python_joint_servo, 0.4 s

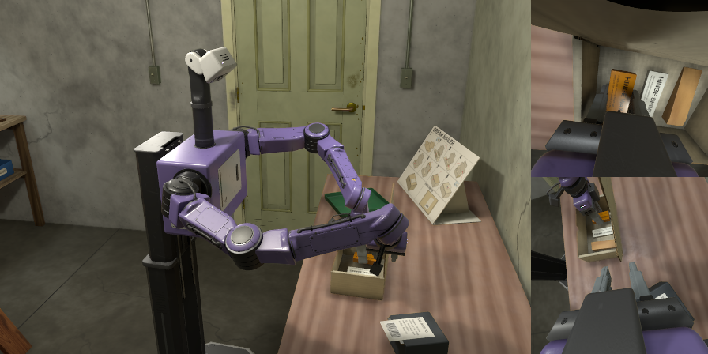R joints 79 36 121 55 -34 -115 -31, 635 -215 1033, -3 64 -77, 100 1 -3, 35. L joints 95 21 68 84 -67 -80 85, 559 62 855, 14 0 -99, -2 -100 0, 39. Torso joints 735. Base. Camera 670 -1407 1736, -27 89 -38, 96 27 -3
right.servo_j([1.382, 0.637, 2.112, 0.965, -0.597, -2.013, -0.546])
right.gripper.move(0.035)
left.servo_j([1.664, 0.370, 1.195, 1.469, -1.176, -1.391, 1.486])
left.gripper.move(0.039)
torso.move(0.735)
base.move(0.000, 0.000, 0.000)

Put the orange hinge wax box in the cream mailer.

left.servo_j([1.644, 0.362, 1.179, 1.456, -1.201, -1.359, 1.475])
left.gripper.move(0.034)
